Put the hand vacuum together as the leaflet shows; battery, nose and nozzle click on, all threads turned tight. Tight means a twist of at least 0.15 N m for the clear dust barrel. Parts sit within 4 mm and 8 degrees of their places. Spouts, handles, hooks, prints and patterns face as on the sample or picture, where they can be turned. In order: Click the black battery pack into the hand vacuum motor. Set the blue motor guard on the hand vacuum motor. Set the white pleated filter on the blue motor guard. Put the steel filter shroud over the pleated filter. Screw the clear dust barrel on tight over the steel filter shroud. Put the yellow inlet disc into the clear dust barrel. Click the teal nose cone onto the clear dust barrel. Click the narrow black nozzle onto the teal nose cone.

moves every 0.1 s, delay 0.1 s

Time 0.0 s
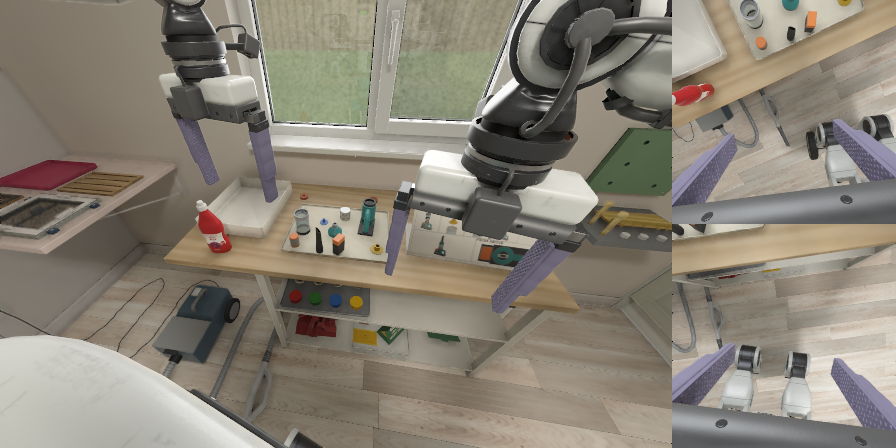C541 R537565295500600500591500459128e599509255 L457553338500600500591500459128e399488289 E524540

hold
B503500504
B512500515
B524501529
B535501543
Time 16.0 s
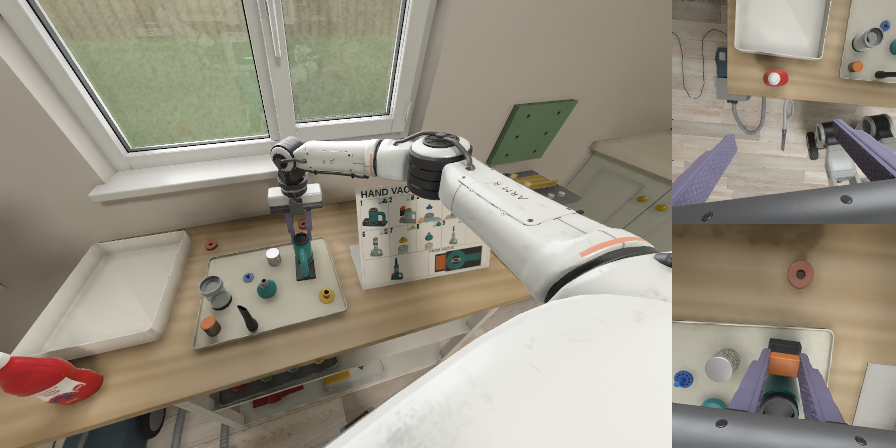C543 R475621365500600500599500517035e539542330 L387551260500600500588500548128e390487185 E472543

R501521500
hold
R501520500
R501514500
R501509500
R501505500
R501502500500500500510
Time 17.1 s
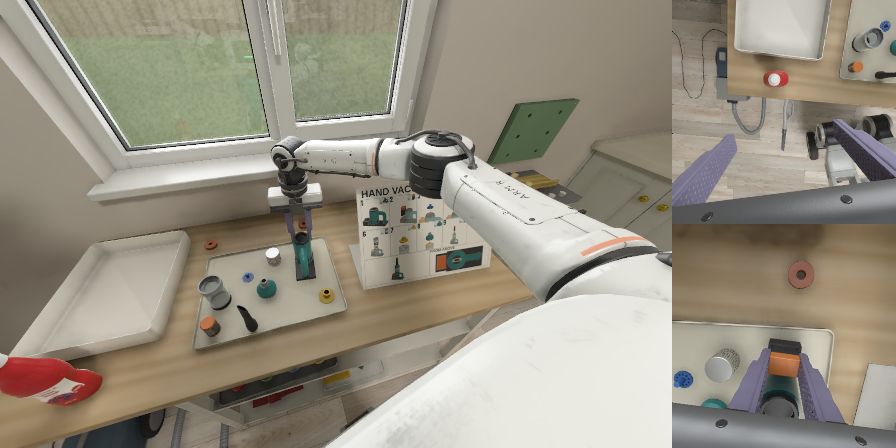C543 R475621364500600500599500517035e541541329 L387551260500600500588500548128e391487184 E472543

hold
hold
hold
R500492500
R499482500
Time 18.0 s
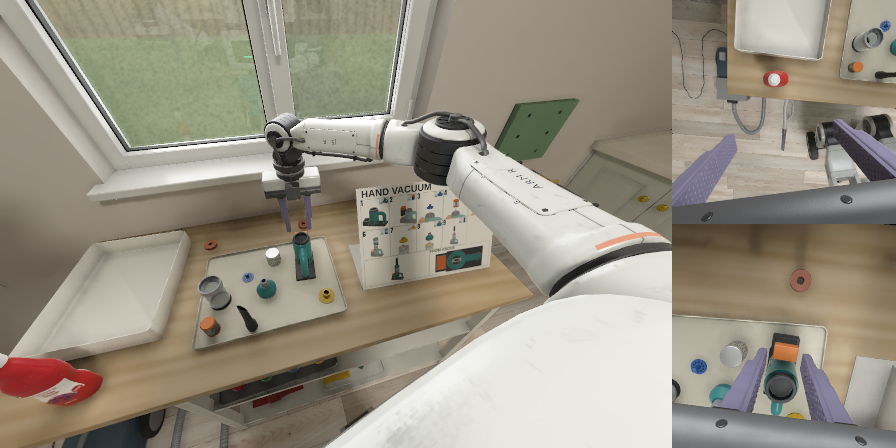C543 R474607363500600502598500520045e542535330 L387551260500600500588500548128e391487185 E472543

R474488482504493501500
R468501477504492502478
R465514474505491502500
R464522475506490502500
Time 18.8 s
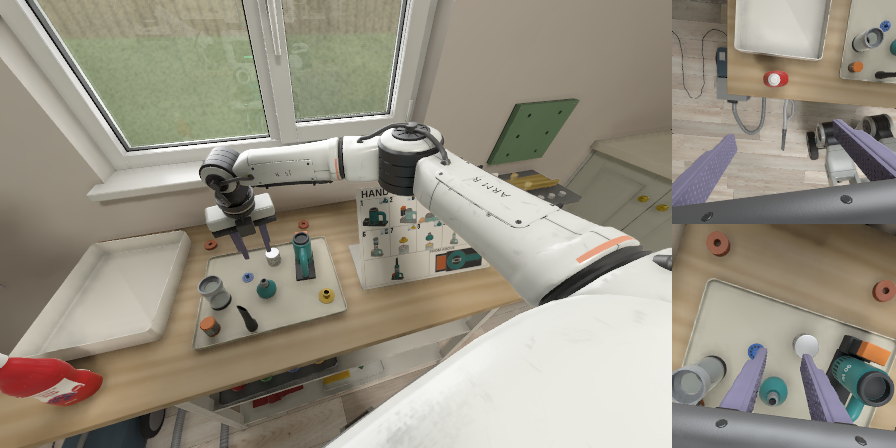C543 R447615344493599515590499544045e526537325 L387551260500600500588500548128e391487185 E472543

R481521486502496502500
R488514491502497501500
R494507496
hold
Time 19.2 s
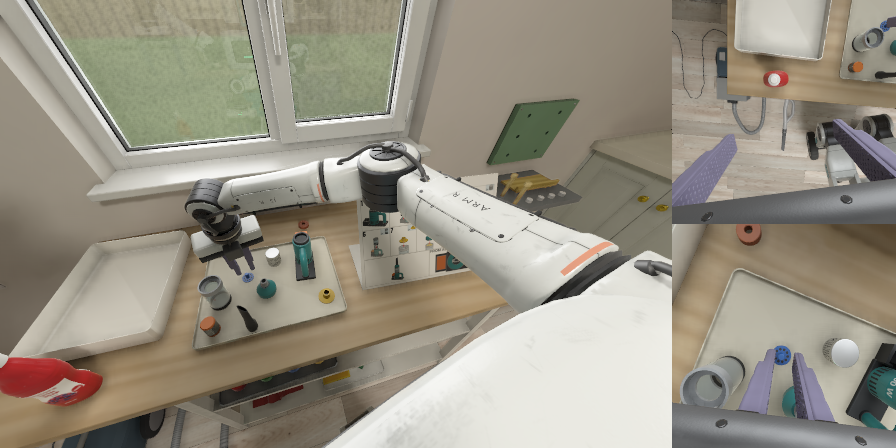C543 R439623338490598518587500549023e520542322 L387551260500600500588500548128e391487184 E472543

hold
hold
R499507501
R498513502
R499515501
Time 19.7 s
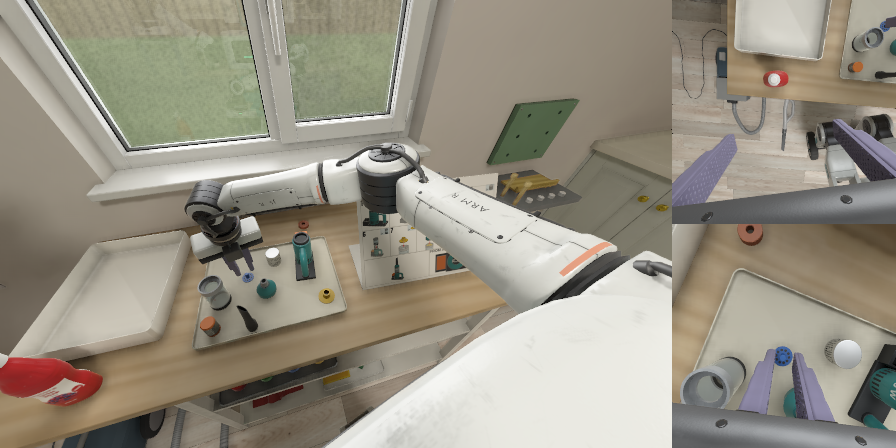C543 R439624339490598518587500549023e519543321 L387551260500600500588500548128e391487185 E472543

R500512500
R500507500
hold
hold
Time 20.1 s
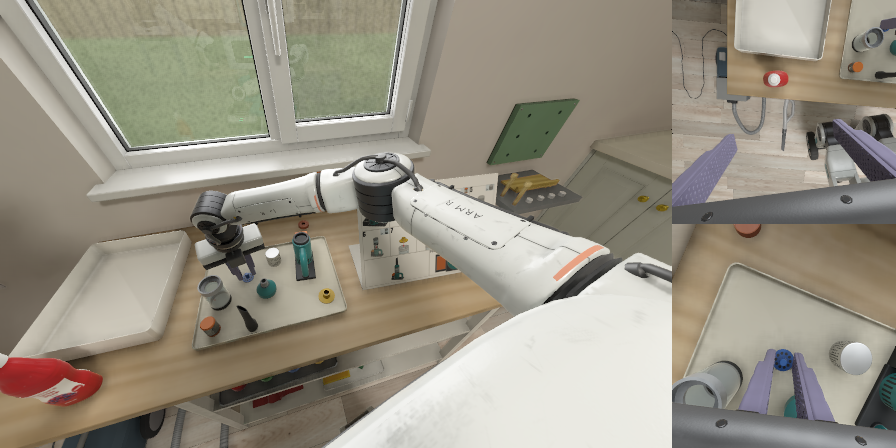C543 R439629339490598518587500549023e518545320 L387551260500600500588500548128e391487184 E472543

R500500500500500500485
hold
hold
hold
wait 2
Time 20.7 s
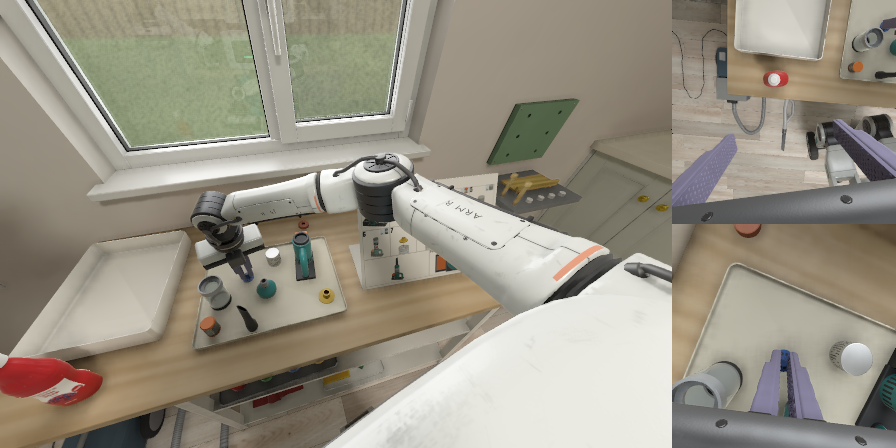C543 R439629339490598518587500549009e518545320 L387551260500600500588500548128e391487184 E472543

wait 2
R501493501
R504486502
R510479504
R518474507
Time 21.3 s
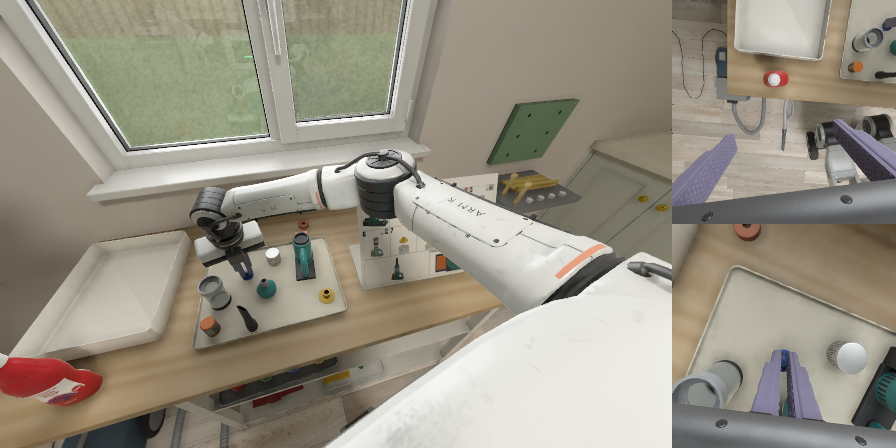C543 R439627339490598518587500549009e519544321 L387551260500600500588500548128e391487184 E472543

R525469510
R529465512
R531465513e533478511
R534468513e533479509 Le500500500
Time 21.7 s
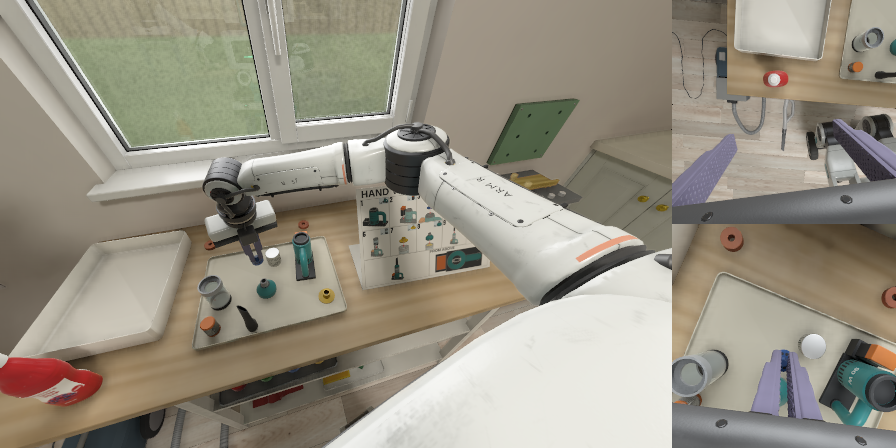C543 R449613343489598519587500549009e531536327 L387551260500600500588500548128e391487184 E472543

R536472515
R538477515
R536484515
R534497513
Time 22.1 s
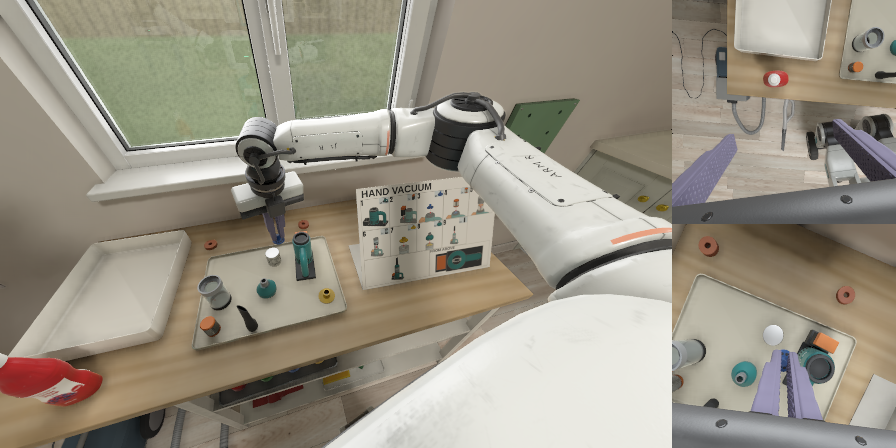C543 R465600350489598519587500549009e547528330 L387551260500600500588500548128e391487184 E472543

R524504510
R515507506
R507505503
hold
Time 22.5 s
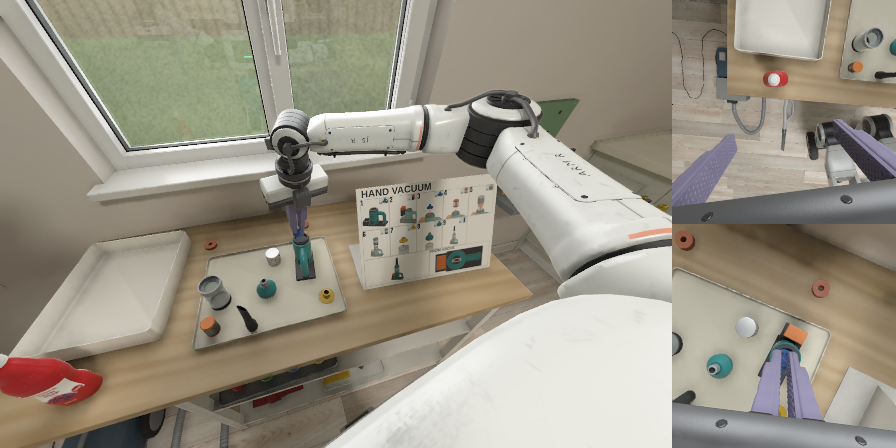C543 R475600354489598518587500549009e557529331 L387551260500600500588500548128e390487184 E472543

hold
hold
R500506500
R500512499
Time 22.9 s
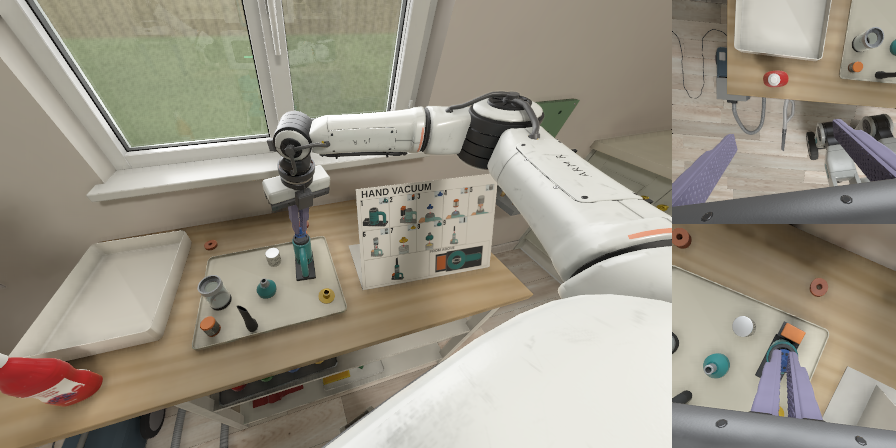C543 R477601354490598518587500549009e557529331 L387551260500600500588500548128e391487184 E472543

R500513499
R499510500
R500506500
R500502500
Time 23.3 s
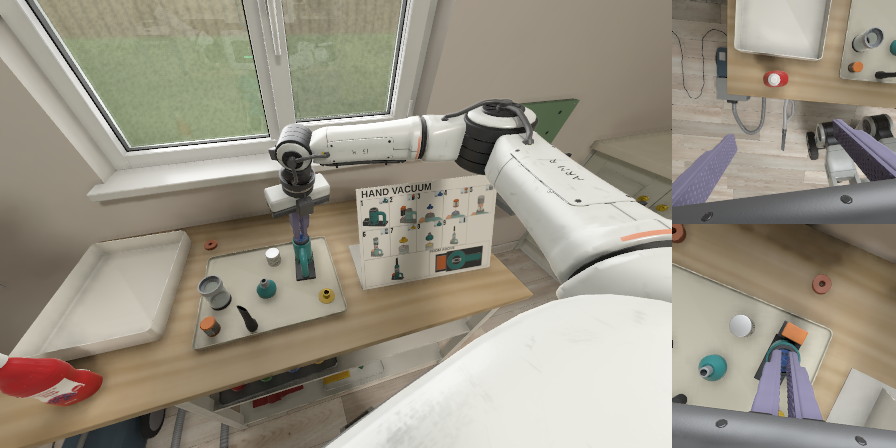C543 R476606354490598518587500549009e557531331 L387551260500600500588500548128e391487184 E472543

hold
hold
R500500500500500500510
hold
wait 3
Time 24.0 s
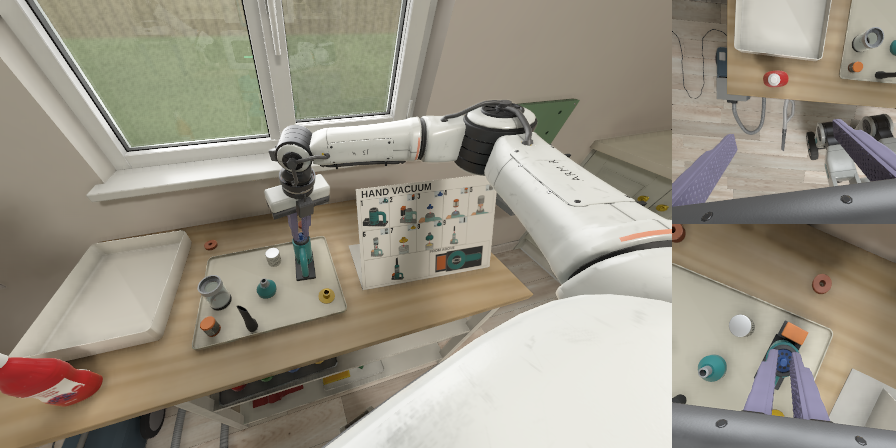C543 R476606354490598518587500549019e557532331 L387551260500600500588500548128e391487184 E472543

hold
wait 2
R500493500
R499486499
R494487493
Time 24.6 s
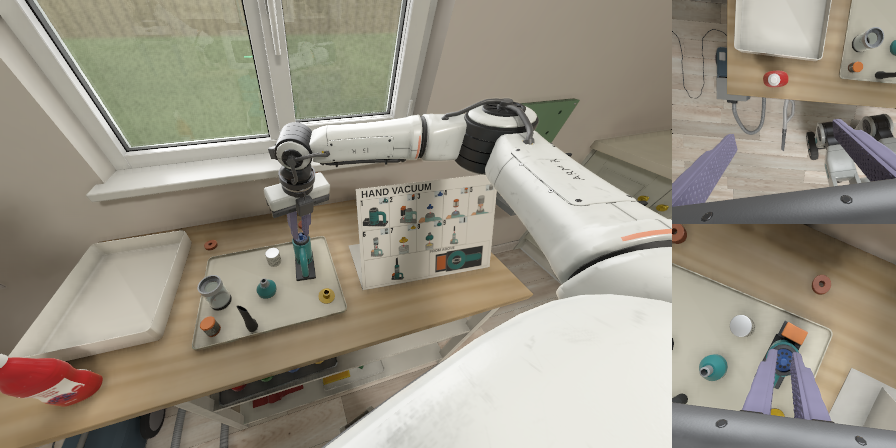C543 R476605354490598518587500549019e557531331 L387551260500600500588500548128e391487184 E472543

R486492485
R477497476
R471500469
R467503464
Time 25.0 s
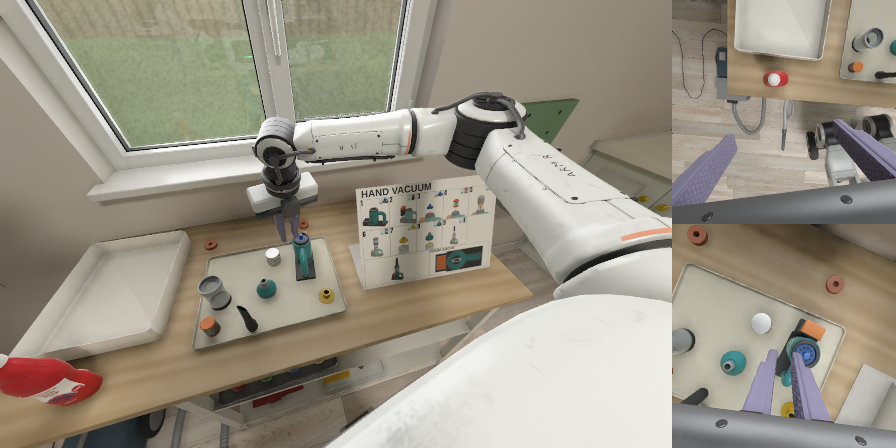C543 R469601346490598518587500549019e552529330 L387551260500600500588500548128e390487184 E472543

R466506463500500500526e465499495
R465508463e462499492
R465509463
R466510462
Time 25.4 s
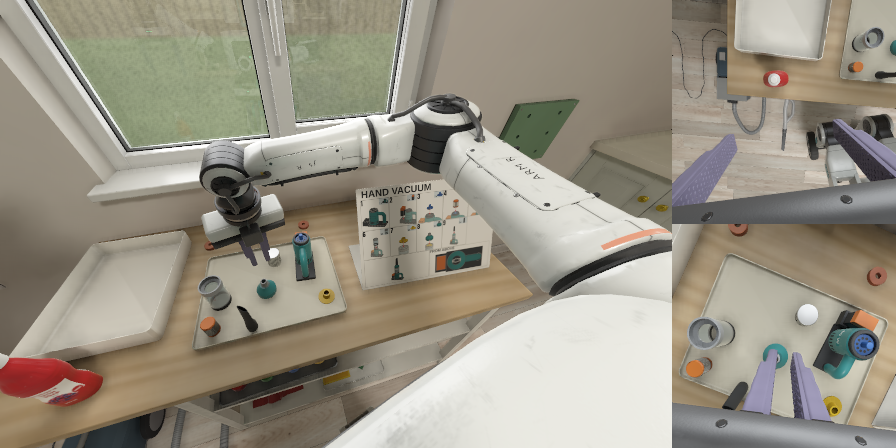C543 R456604332490598519587499549019e536529328 L387551260500600500588500548128e390487185 E472543

R466511463
R466514464
R467516465
R471518468
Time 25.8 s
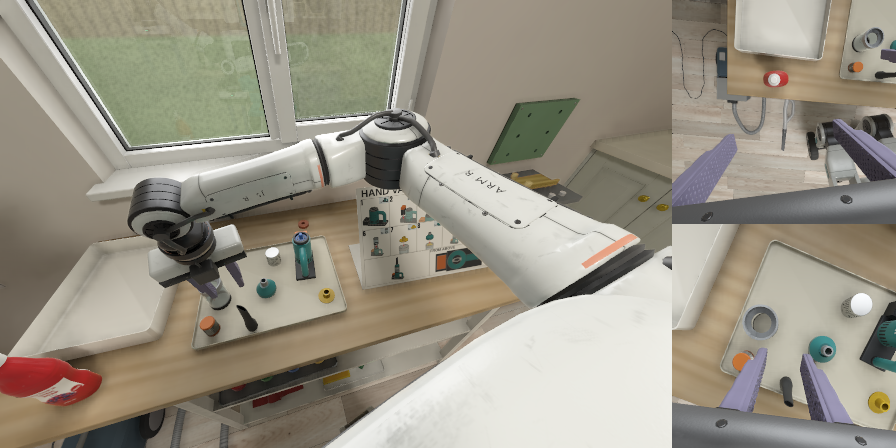C543 R439609314491598518587499549045e519531321 L387550260500600500588500548128e391487185 E472543

R476518474
R483516482
R490512489
R496507495
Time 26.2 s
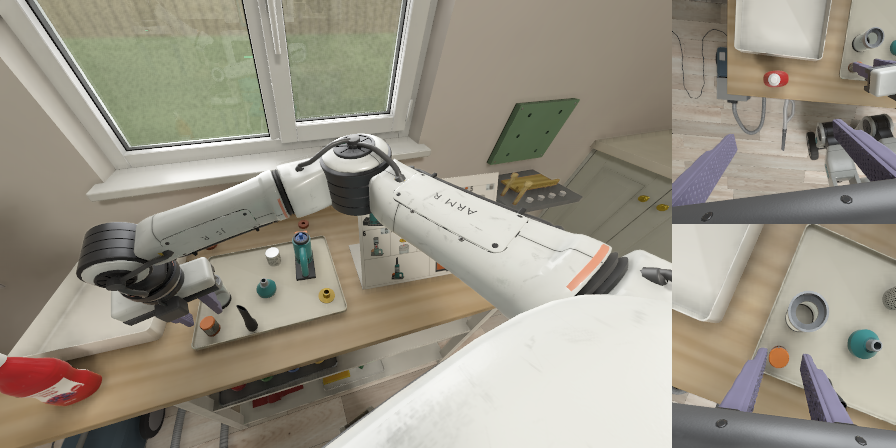C543 R430616303490598518587499549045e507536314 L387550260500600500588500548128e391487185 E472543

R499502499
hold
hold
R499508501
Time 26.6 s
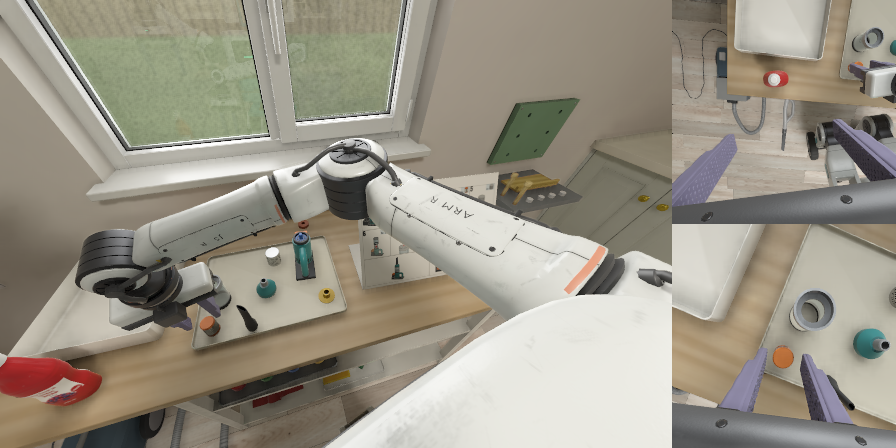C543 R429617303490598518587500549045e506537313 L387550260500600500588500548128e391487184 E472543

R499516502
R499519501
R499516501
R500509500
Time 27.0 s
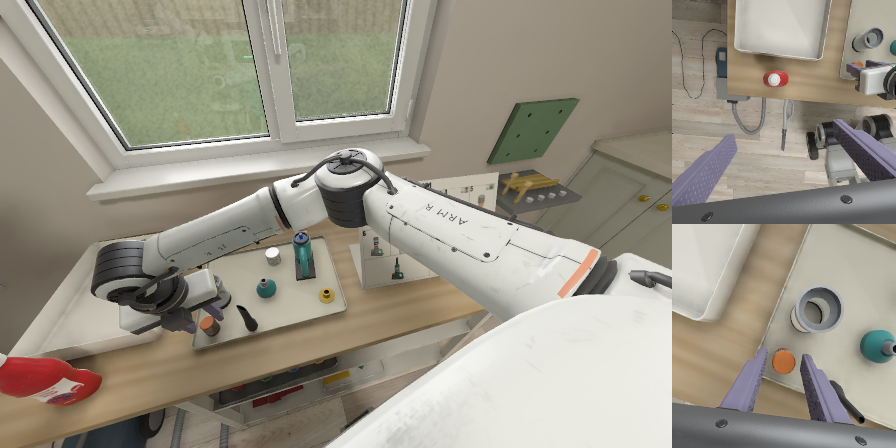C543 R429624303490598518587500549045e506540312 L387550260500600500588500548128e391487184 E472543

hold
hold
R500500500500500500483
hold
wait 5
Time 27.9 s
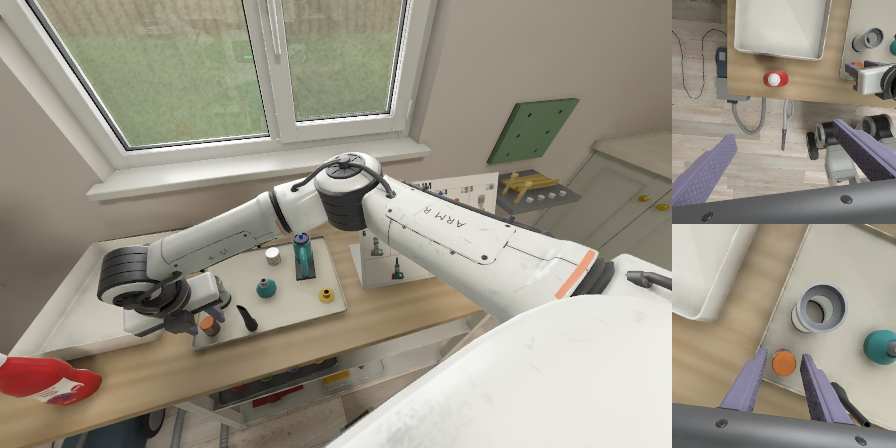C543 R429625303490598518587500549045e505542312 L387550260500600500588500548128e391487184 E472543

hold
hold
hold
R500491501
R501481502
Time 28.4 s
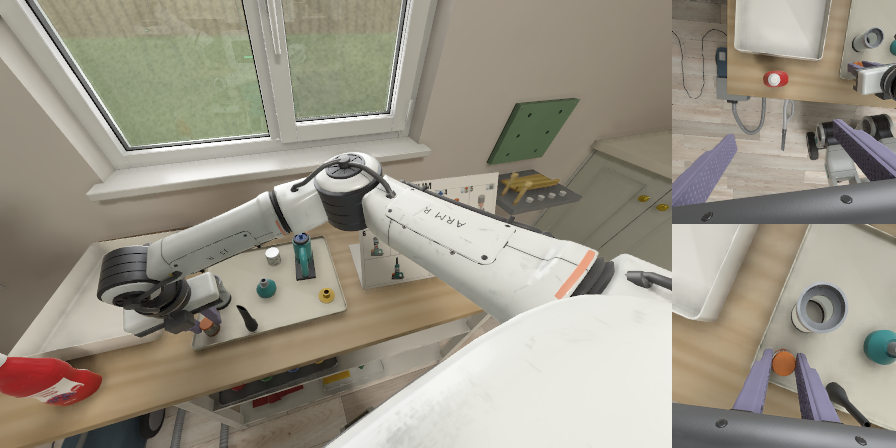C543 R429625303490598518587500549030e505542312 L387550260500600500588500548128e391487184 E472543

R505469505
R510460510
R517457518
R523460524
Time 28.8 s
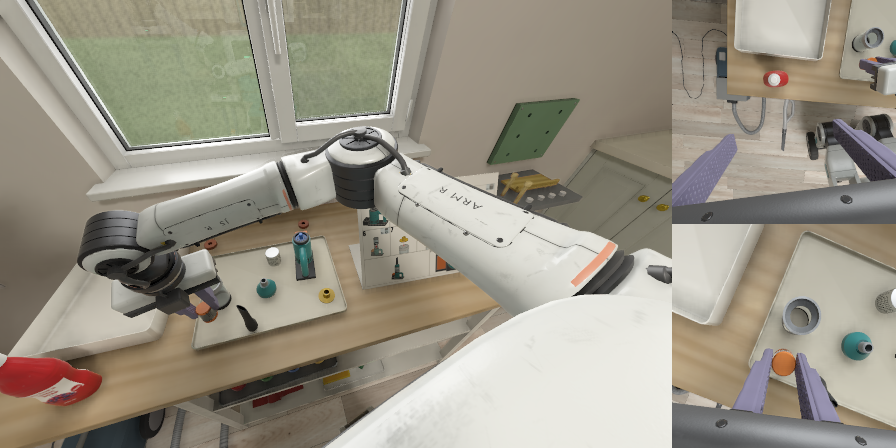C543 R431613306490598519587500549030e509534315 L387550260500600500588500548128e391487184 E472543

R528465530
R531471533
R533476535
R535480537
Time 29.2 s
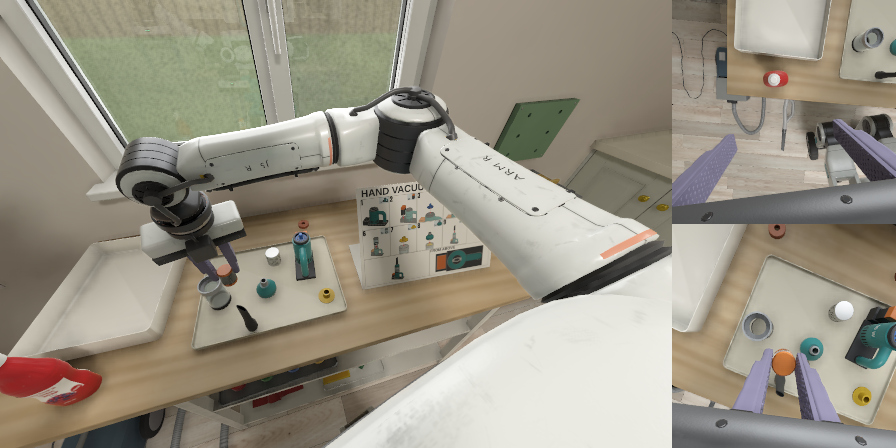C543 R444596320489598518587500549030e523526323 L387550260500600500588500548128e391487184 E472543

R536485538
R536489539
R537493540
R537498539
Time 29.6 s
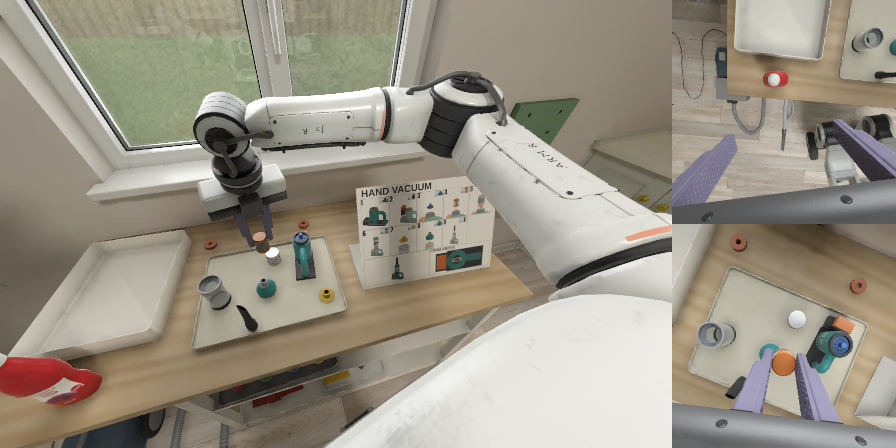C543 R458590335489598518587500549030e540523328 L387550260500600500588500548128e391487184 E472543

R534504536
R530509532
R521512523
R512511513
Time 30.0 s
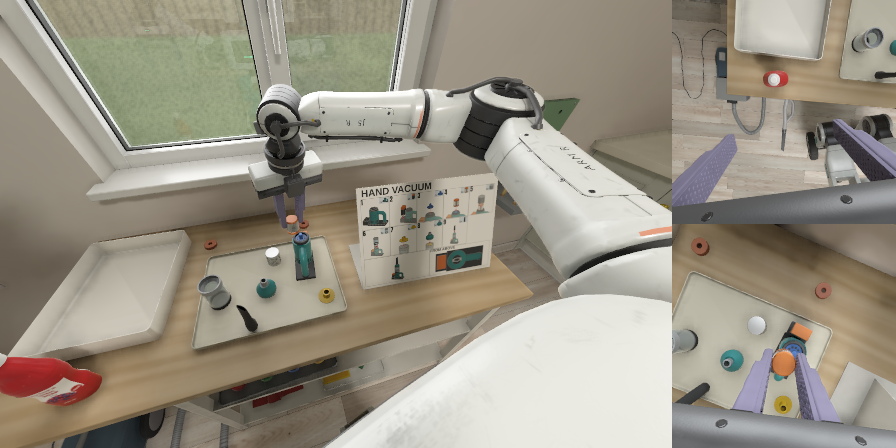C543 R474592352490598518587500549030e555525330 L387550260500600500588500548128e391487184 E472543

R505507506
hold
hold
hold
R500507499
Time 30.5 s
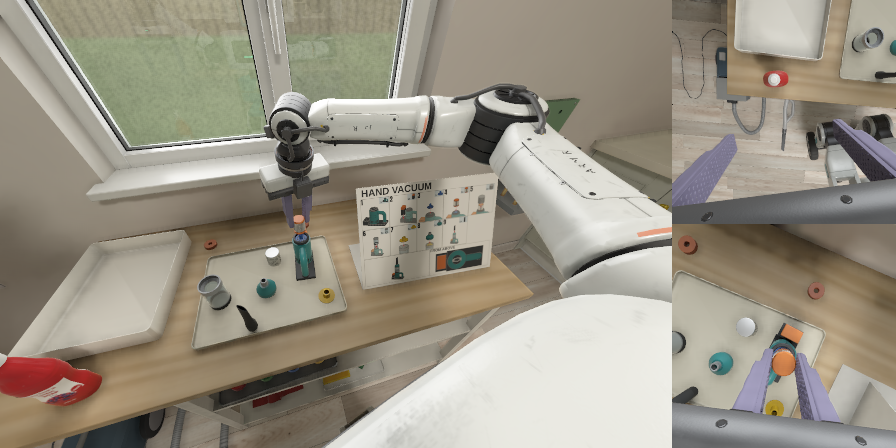C543 R476594354490598518587500549030e557527330 L387550260500600500588500548128e391487184 E472543

R500514499
R500516499
R500513500
R500508500
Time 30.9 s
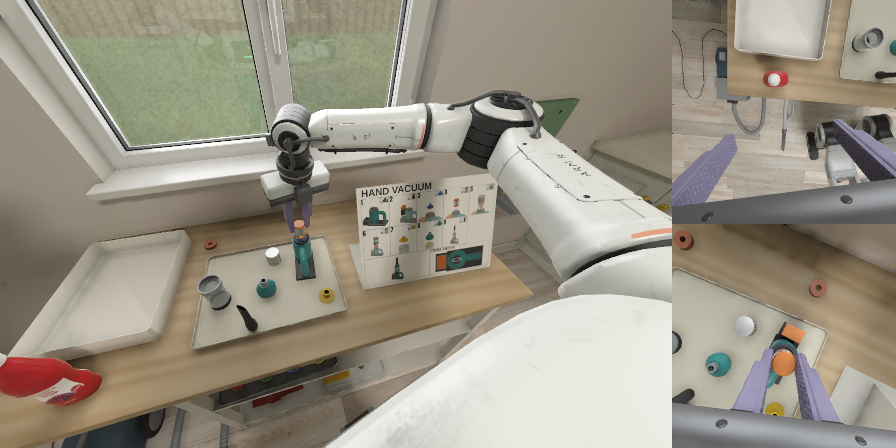C543 R476599354490598518587500549030e557529331 L387550260500600500588500548128e391487184 E472543

hold
hold
R500501500500500501510
hold
